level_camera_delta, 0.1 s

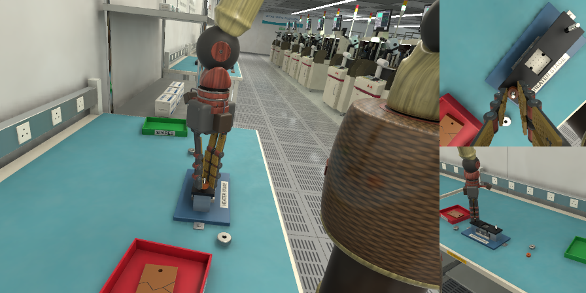R -1 315 564, 0 100 0, 76 0 65, 19. Camera 1257, 4 38 92, 99 -11 0

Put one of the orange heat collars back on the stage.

R501505500500500500496
